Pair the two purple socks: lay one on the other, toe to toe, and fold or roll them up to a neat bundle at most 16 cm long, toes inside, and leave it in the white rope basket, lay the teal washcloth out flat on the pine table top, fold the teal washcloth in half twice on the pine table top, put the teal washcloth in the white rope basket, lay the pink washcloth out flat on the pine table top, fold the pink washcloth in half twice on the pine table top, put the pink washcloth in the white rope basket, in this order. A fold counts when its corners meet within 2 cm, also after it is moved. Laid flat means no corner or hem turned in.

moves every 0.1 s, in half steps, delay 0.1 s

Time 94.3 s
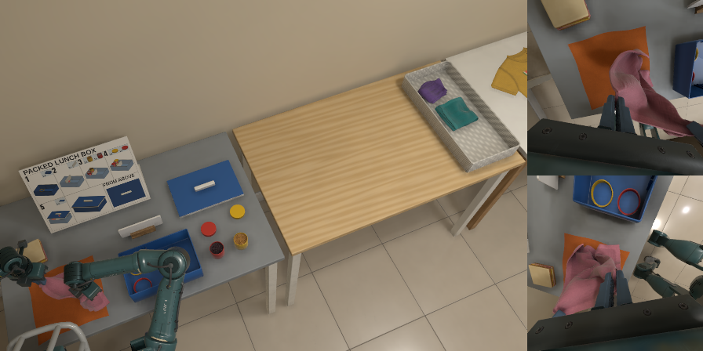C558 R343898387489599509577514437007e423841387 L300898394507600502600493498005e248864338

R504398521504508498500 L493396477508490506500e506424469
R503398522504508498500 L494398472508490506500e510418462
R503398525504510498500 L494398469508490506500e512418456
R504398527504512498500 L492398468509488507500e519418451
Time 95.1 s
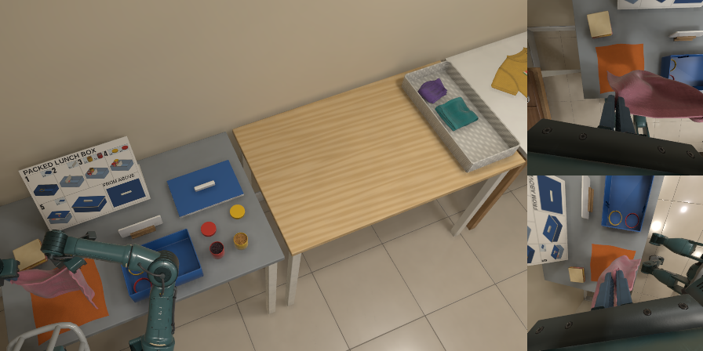C558 R345853397493599515568516428007e417826377 L297853381495599515599503513005e256828319

R503466510 L497466490
R499488504 L498488496
hold
hold
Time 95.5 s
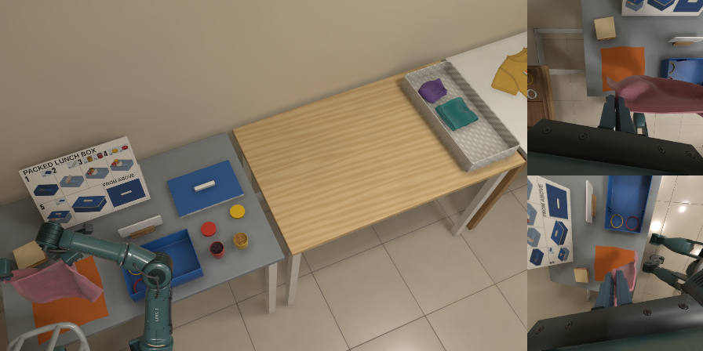C558 R345849398494599516566516427007e415825375 L297849380494599516599504515005e258826317

hold
hold
hold
hold
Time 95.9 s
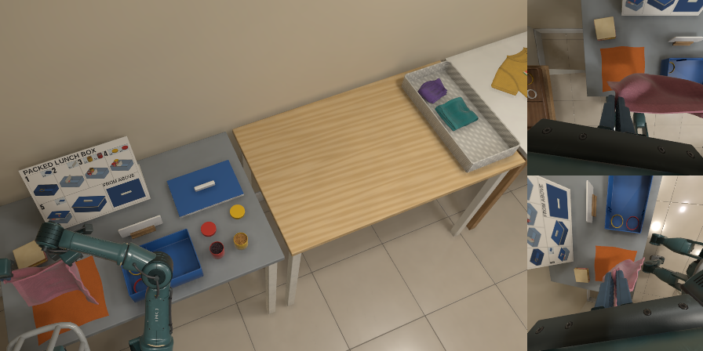C558 R345849398494599516566516427007e415825375 L297849380494599516599504515005e258826317

hold
hold
hold
hold
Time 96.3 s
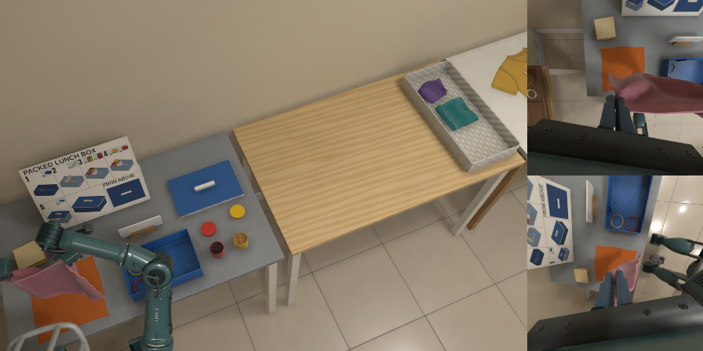C558 R345849398494599516566516427007e415825375 L297849380494599516599504515005e258826317

B500498500
B500497500
B500495500
B500494500
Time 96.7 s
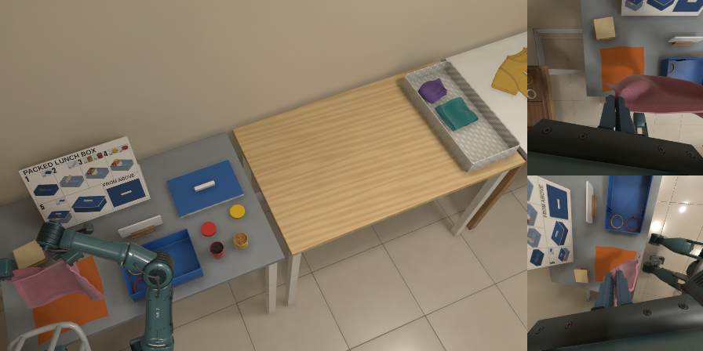C558 R346849399494599516566516427007e416825376 L298849380494599516599504515005e259826317

B500492500
B500491500
B500489500
B500488500
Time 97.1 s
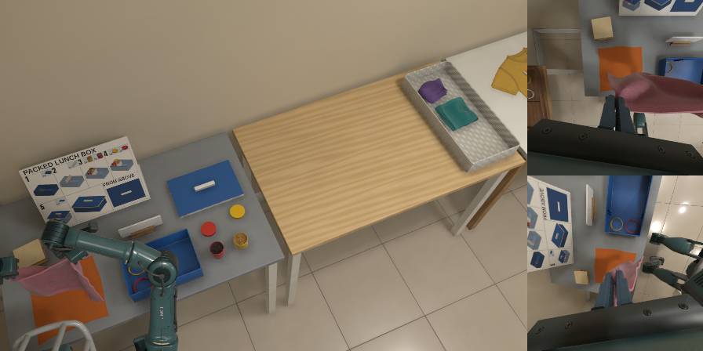C558 R349849400494599516566516427007e420825377 L302849382494599516599504515005e262826319

B500486500
B500485500
B500484500
B500483500
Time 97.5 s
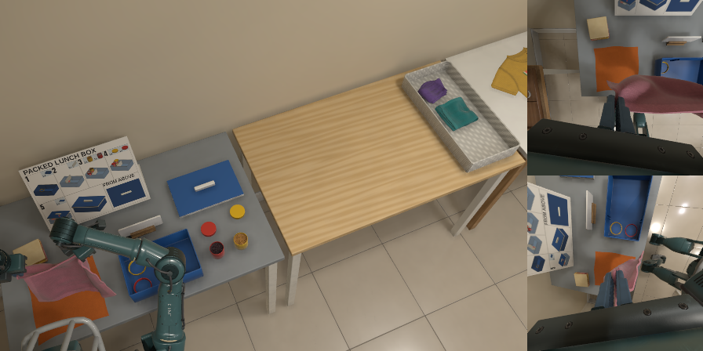C558 R354849402494599516566516427007e424825379 L307849384494599516599504515005e267826320

B500482501
B500480501
B500479500
B500478500
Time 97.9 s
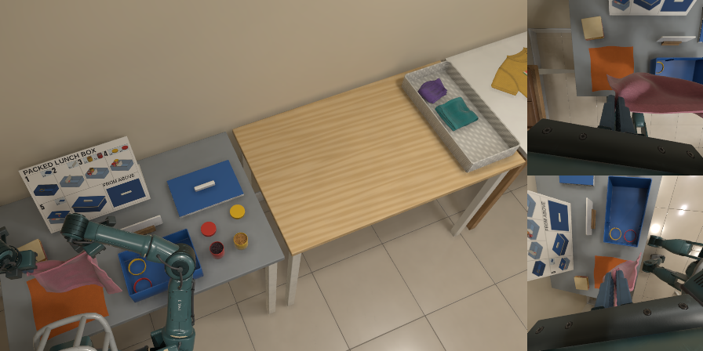C558 R361849405494599516566516427007e431825381 L314849386494599516599504515005e274826323

B500476500
B500475500
B500474500
B500472500
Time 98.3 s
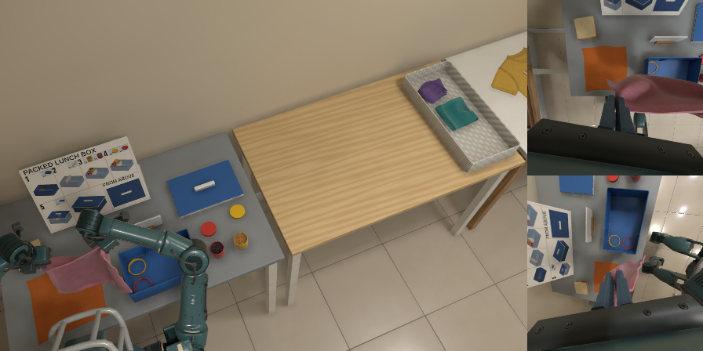C558 R372849409494599516566516427007e443825386 L325849390494599516599504515005e286826327

B500472500
B500470500
B499470501
B499468501
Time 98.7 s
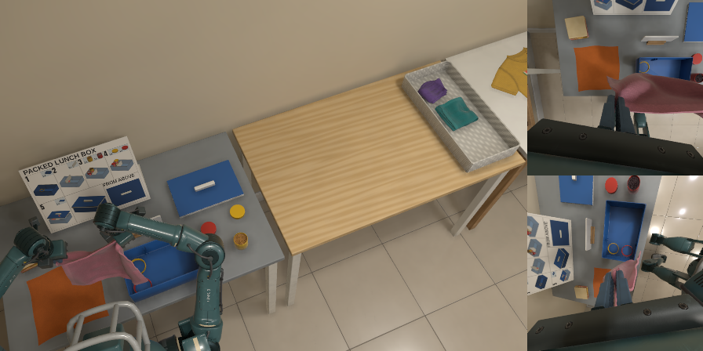C558 R384849413494599516566516427007e454825390 L336849395494599516599504515005e297826331

B500468500
B500467500
B500465500
B500464500
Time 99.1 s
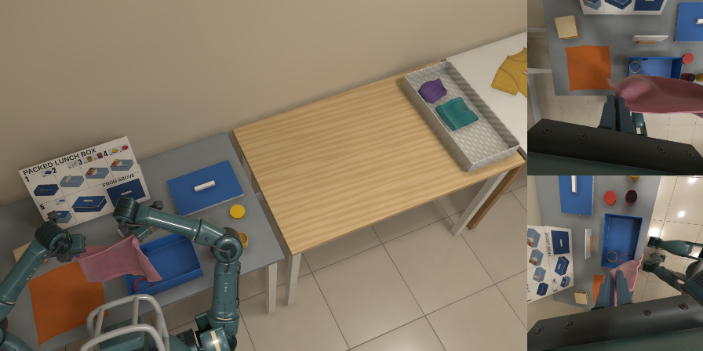C558 R395849417494599516566516427007e464825394 L347849399494599516599504515005e307826335

B500464500
B500464501
B500462501
B500462500
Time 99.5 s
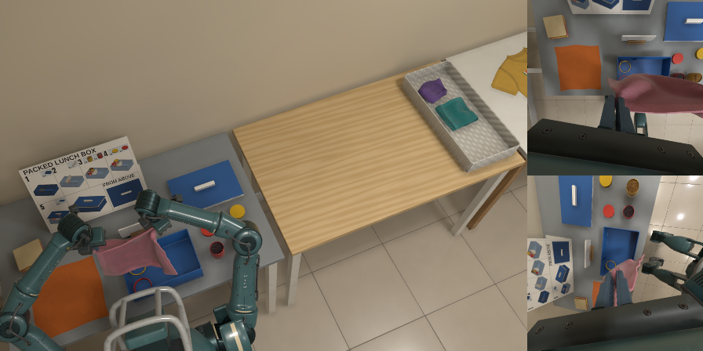C558 R411849423494599516567516427007e481825401 L363849405494599516599504516005e324826342

B500461500
B500461500
B500460501
B500460501
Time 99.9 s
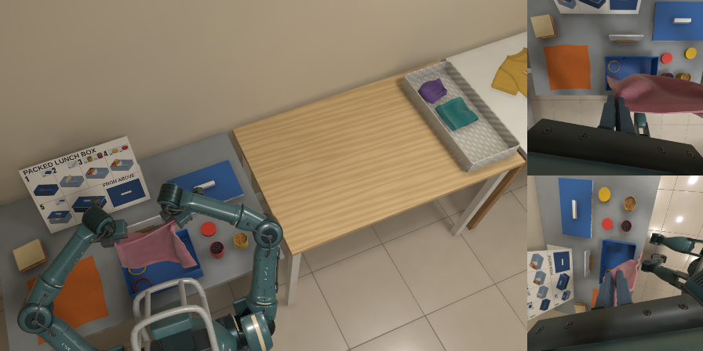C558 R424849428494599516567516427007e493825405 L377849410494599516599504516005e336826346

B500459500
B500459500
B500459500
B500458501
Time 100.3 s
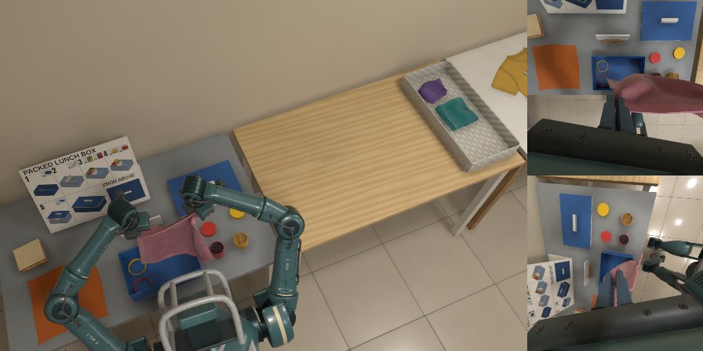C558 R442849435494599516567516427007e513825413 L395849417494599516599504516005e356826353

B499458500
B499457500
B500457500
B500458501
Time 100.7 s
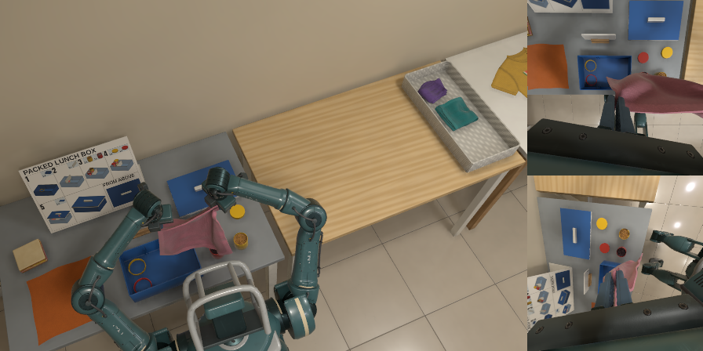C558 R457849441494599516567516427007e525825418 L410849422494599516599504516005e369826358

L499500502 B500458501
B500457500
B500457500
B500457500
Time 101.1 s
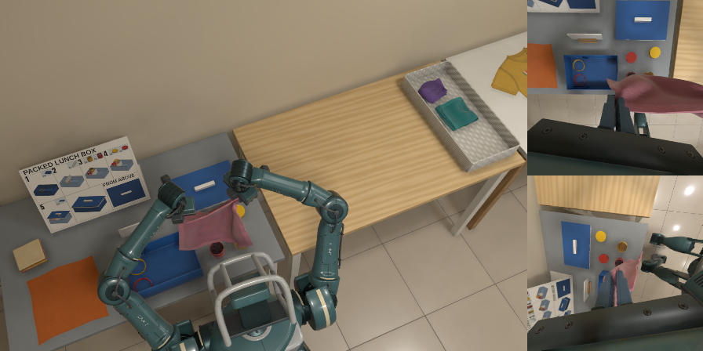C558 R476849448494599516567516427007e546825426 L428849430494599516599504516005e390826366

B500457501
B500458501
B500458500
B500457500
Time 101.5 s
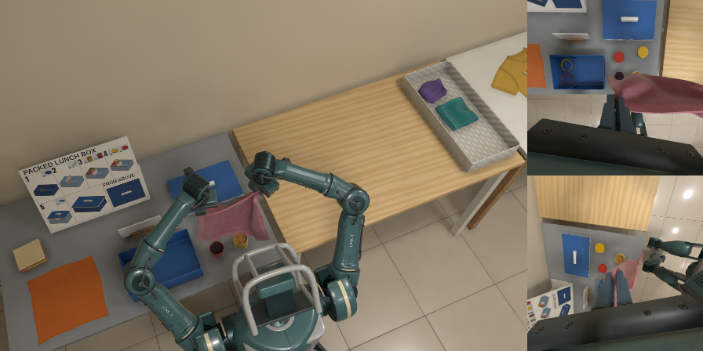C558 R492849454494599516567516427007e563825432 L444849436494599516599504516005e406826372

B500457500
B500459501
B500460501
B500459500
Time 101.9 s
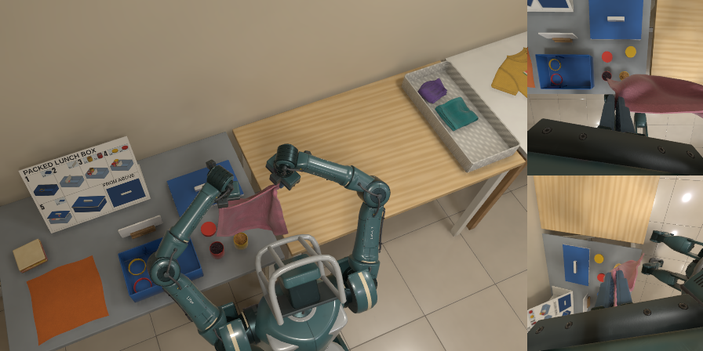C558 R508849461494599516567516428007e579825439 L461849442494599516599504516005e423826379

B499460500
B499460500
B500461501
B500462500
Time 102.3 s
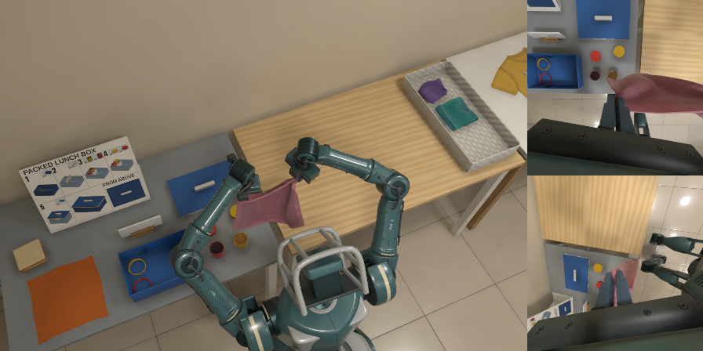C558 R522849466494599516567516428007e591825443 L475849447493599516599504516005e435826383

B500462500
B500462500
B500463501
B500464501
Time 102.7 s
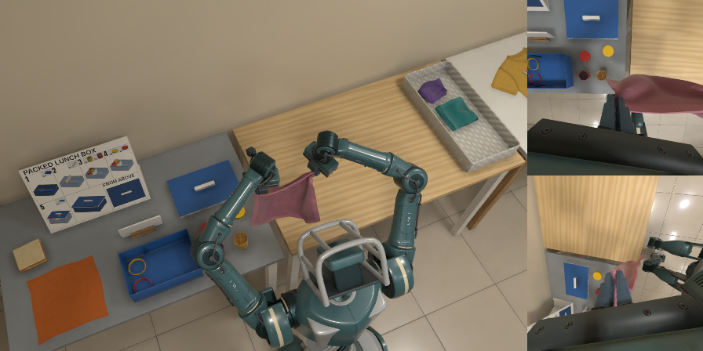C558 R539849472494599516567516428007e609825450 L491849454493599516599504516005e453826390

B500465500
B500467500
B500467500
B500468500
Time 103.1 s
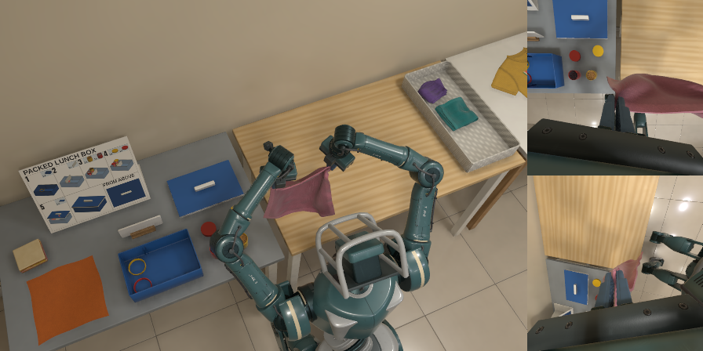C558 R552849478494599516567516428007e623825456 L504849459493599516599504516005e466826395

B500469500
B500470500
B500471501
B500472501
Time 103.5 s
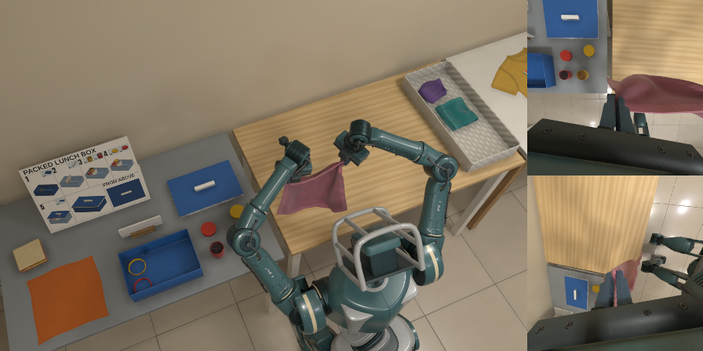C558 R564849482494599516567516428007e634825460 L516849464493599516599504517005e478826400

B500473500
B500474500
B500476500
B500477500
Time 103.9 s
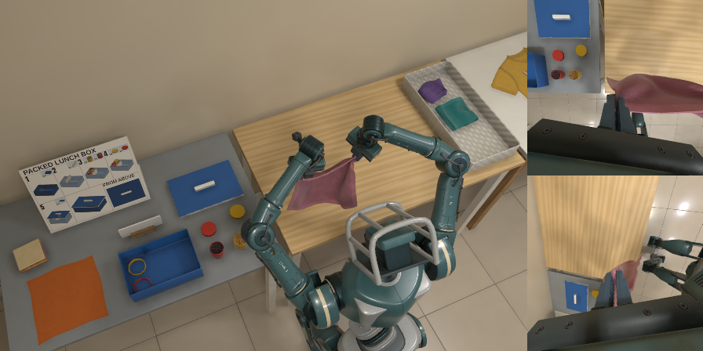C558 R574849486494599516567516428007e644825464 L526849467493599516599504517005e488826404

B500478500
B500479500
B499480500
B499482500
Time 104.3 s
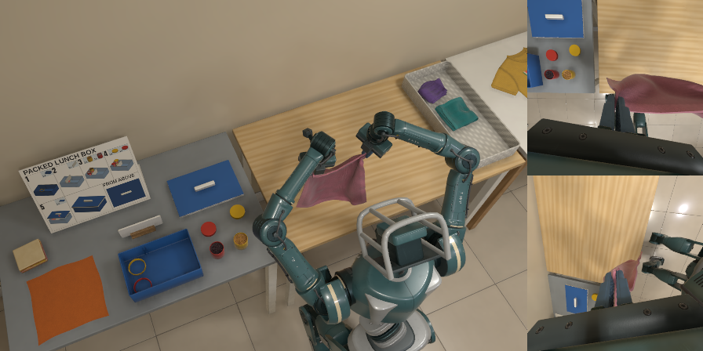C558 R582849490494599516567516428007e653825468 L535849471493599516599504517005e497826407

B500483501
B501485501
B500486500
B500487500
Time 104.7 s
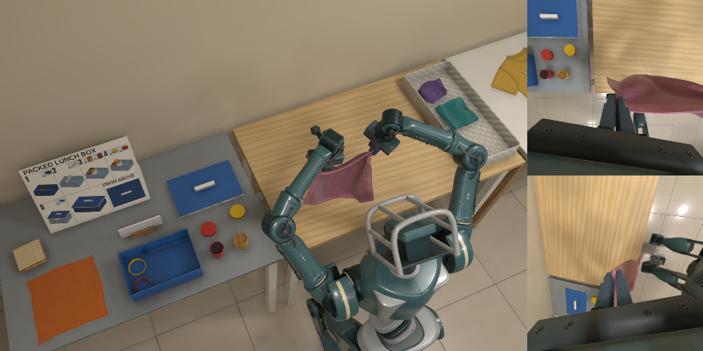C558 R587849492494599516567516428007e657825470 L540849473493599516599504517005e501826409

R501500498 B500489500
B500490500
B500491500
B500493500
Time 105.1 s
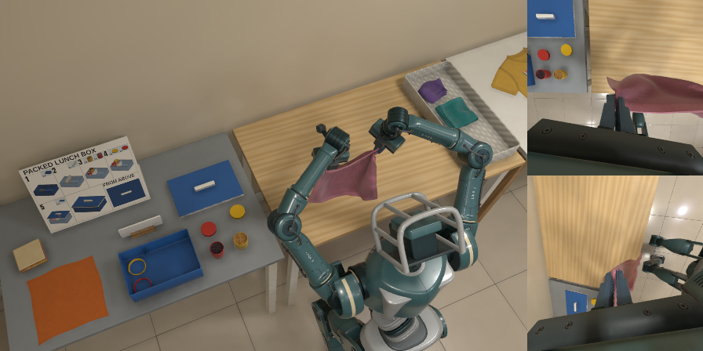C558 R592849493494599516567516428007e663825472 L545849475493599516599504517005e507826411

B500495500
B500496500
B500497500
hold
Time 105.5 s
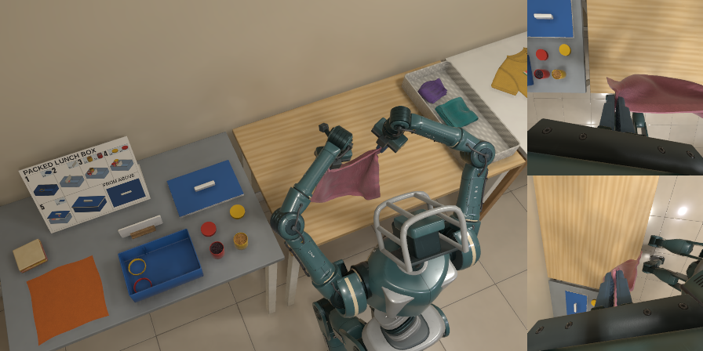C558 R594849494494599516567516428007e665825472 L546849475493599516599504517005e508826411

B500498500
B501496500
B501492500
B502488500
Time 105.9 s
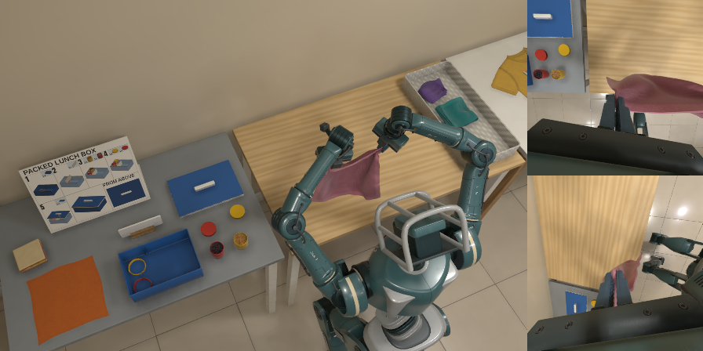C558 R595849495494599516567516428007e666825473 L548849476493599516599504517005e510826412

B503484500
B504481500
B505478500
B506475500
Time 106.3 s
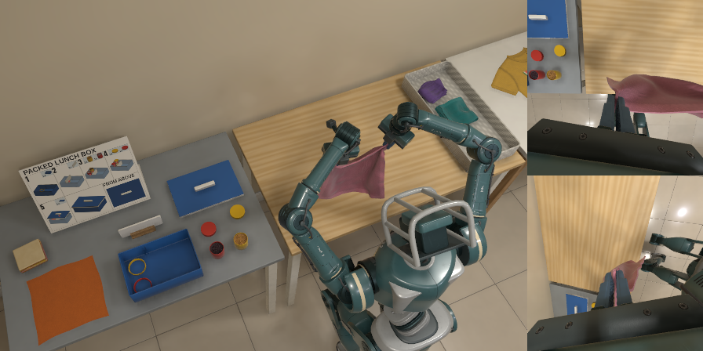C558 R602849499494599516567516428007e673825478 L554849480493599516599504517005e516826417

B506472500
B506470500
B507468501
B507465501
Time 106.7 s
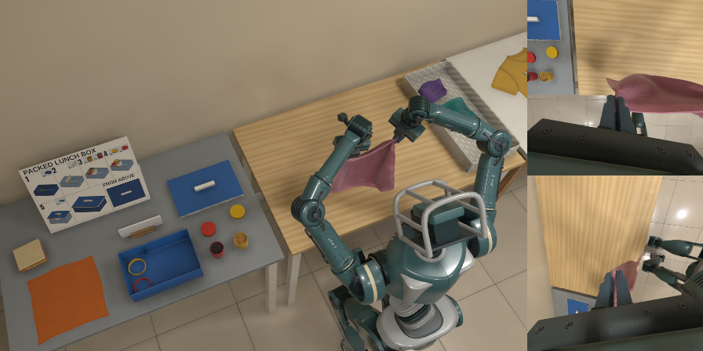C558 R612849506494599516567516428007e683825485 L565849487493599516599504517005e527826424

B508463500
B508462500
B508460500
B508459500
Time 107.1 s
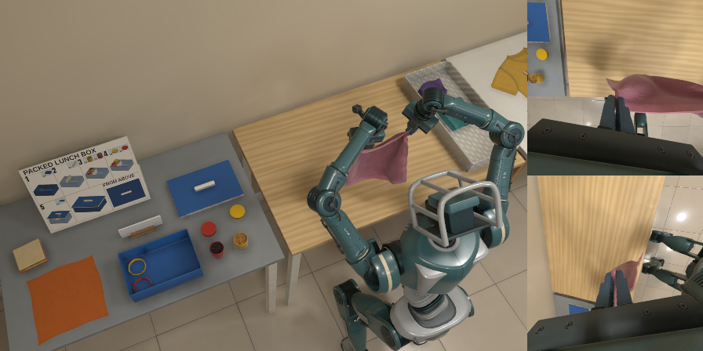C558 R626849515494599516568516428007e697825494 L578849496493599516598504517005e540826432

B508459500
B509459500
B509460501
B508462501
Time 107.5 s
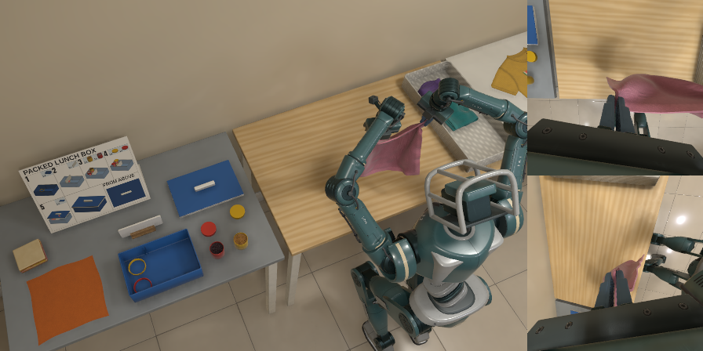C558 R641849525494599516567516428007e711825503 L593849506493599516598504517005e555826442

B508462500
B508464500
B507465500
B506467500
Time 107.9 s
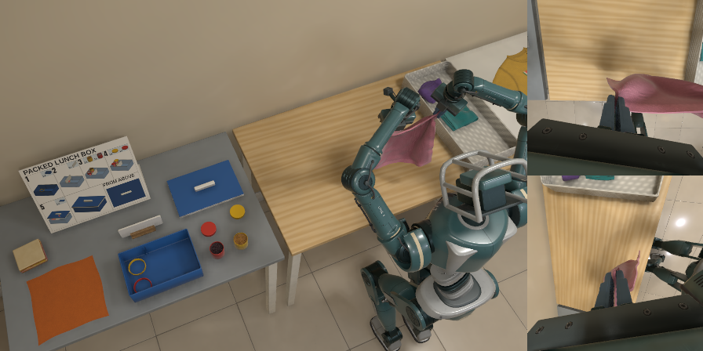C558 R652849533493599516568516428007e721825510 L605849514493599516598504517005e565826449

B506470500
B506472500
B506475500
B505478500
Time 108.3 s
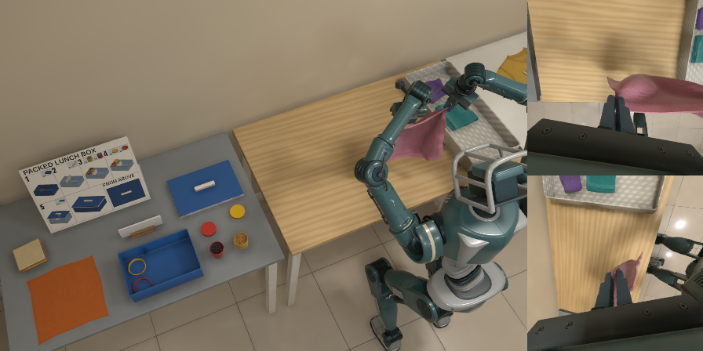C558 R664849540494599516568516428007e734825519 L616849521493599516598504517005e578826457

B504482500
B503485500
B502489500
B501493500
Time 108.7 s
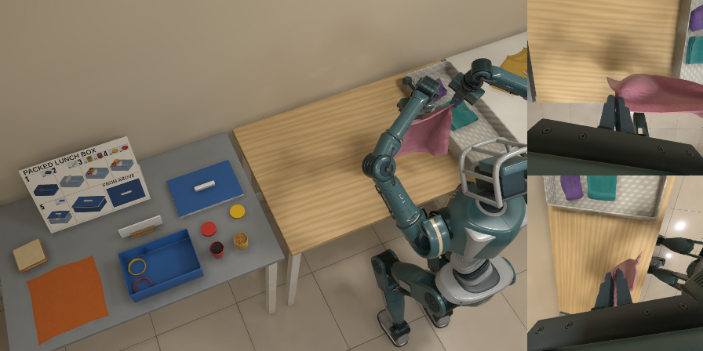C558 R669849544493599516568516428007e740825523 L622849525493599516598504517005e584826461

hold
hold
hold
hold
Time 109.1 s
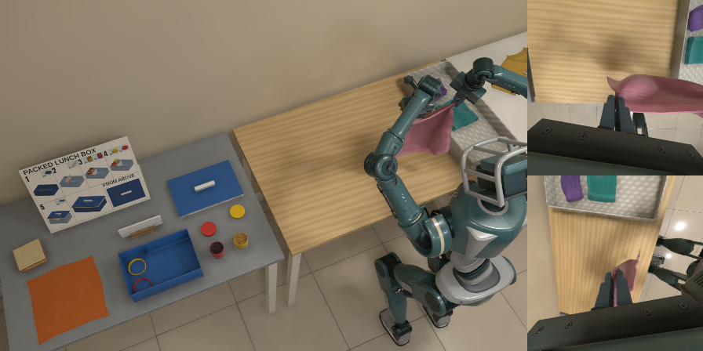C558 R670849544494599516568516428007e741825523 L622849525493599516598504517005e585826461

hold
hold
hold
hold
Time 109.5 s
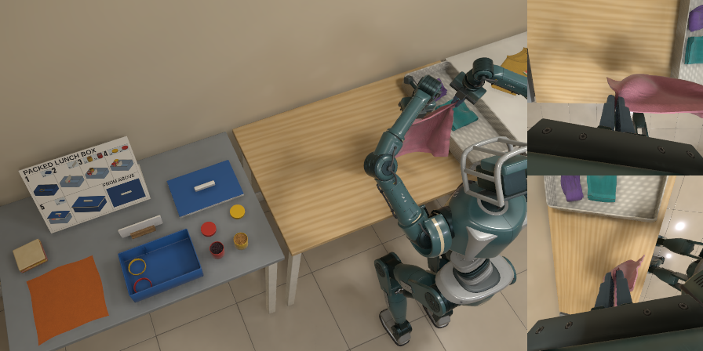C558 R670849544494599516568516428007e741825523 L622849525493599516598504517005e584826461

hold
R484516523505502504500 L484518523504496501500
R467534551509506507500 L467536551512494502500
R453550575513508510500 L452550574516492502500
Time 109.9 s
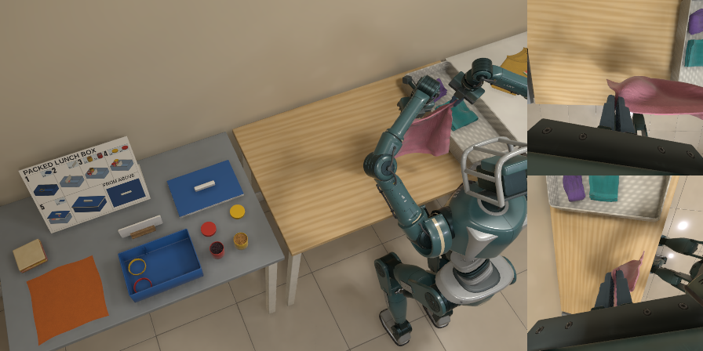C558 R668851547492598518567519428007e740825523 L620851528493598518598504519005e584827462

R447552583515508510500 L447550580519490502500
R444548586517508511500 L446550585520488503500e486526517
R442546589517510511500 L443546588520490503500e491524521
R441542591517510511500 L441542591518490504500e496526528
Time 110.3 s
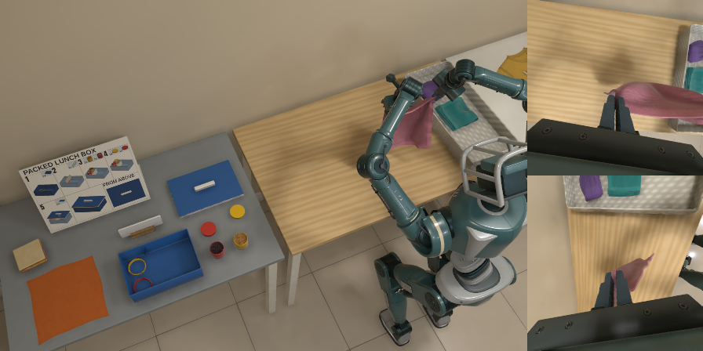C558 R656863567486594530560532426006e732832530 L608862548489594532596502527005e580834467

R439538592517508511500 L439540592518490504500e501528531
R439536592517506511500 L441536591519490505500
R443538585515508510500 L444538583516490505500
R463554547506508505500 L464556545507492501500
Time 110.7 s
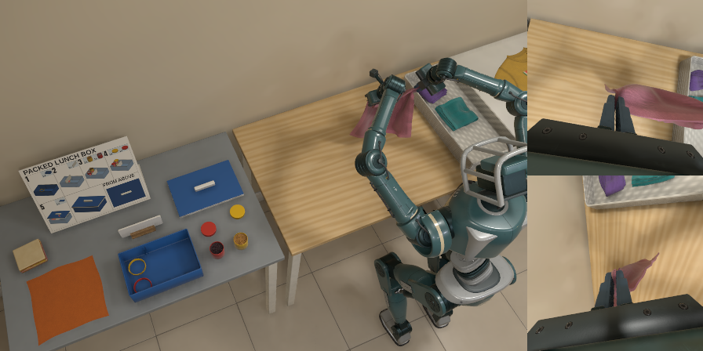C558 R643871586483590541553544427006e720838533 L596871566484590542594501534005e581840474

R486572502496506499500e491518511 L489574501495494496500
R511578457487504494500 L511578457487498494500
R526576432482504494500 L528576433481500492500
R534576425479502494500 L534576422481500492500
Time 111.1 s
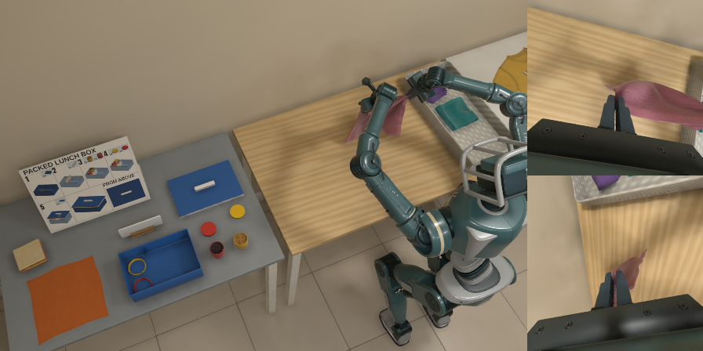C558 R644887580486593534551536422006e722841536 L597887561486593534593501536005e575845473

R534578425481502492500 L534578422481500492500e470514474
R533584424481502492500 L533582424481500492500e473516476
R531582425482500494500 L530582427483500492500e475518480
R530584427482500494500 L530584427485500493500
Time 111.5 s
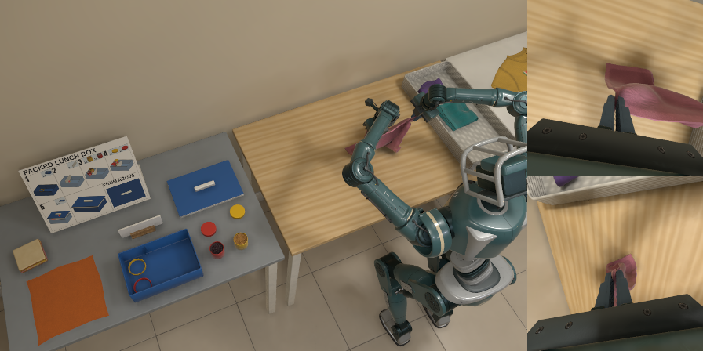C558 R651904564491597522552524418006e729844538 L603903545491597522593500536005e569848468

R530584427485500493500 L531584425485500493500
R530586427485502493500 L530584427484500495500
R530584430485502493500e510522510 L530584430485500493500
R532584428482500494500e504524511 L532584428483500492500
